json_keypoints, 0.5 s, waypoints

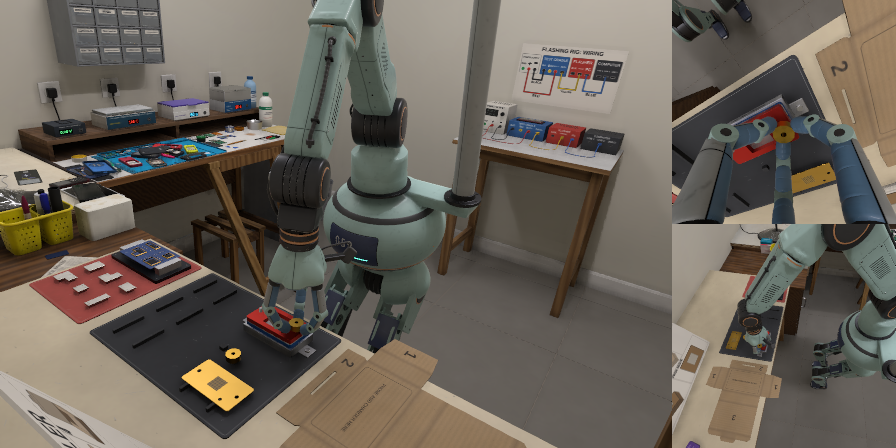R 450 157 49, 0 0 -100, 86 51 0, 19, tips 0 -18 146, 15 8 146, -16 8 146. Base. Camera 929 559 514, -75 -52 -41, -59 80 6
{"arm": {"points": [449.7, 157.3, 168.6, 433.1, 147.1, 48.5, 466.9, 167.3, 48.6], "thumb": [0.0, -18.0, 146.1], "index": [15.5, 8.4, 145.8], "middle": [-15.7, 7.9, 145.9]}, "base": [0.0, 0.0, 0.000]}

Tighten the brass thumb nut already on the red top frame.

{"arm": {"points": [450.0, 157.5, 169.7, 439.2, 163.9, 49.7, 461.1, 151.9, 49.7], "thumb": [0.0, -9.9, 142.4], "index": [5.8, 4.3, 141.4], "middle": [-6.1, 3.2, 141.5]}, "base": [-0.1, -0.1, 0.000]}
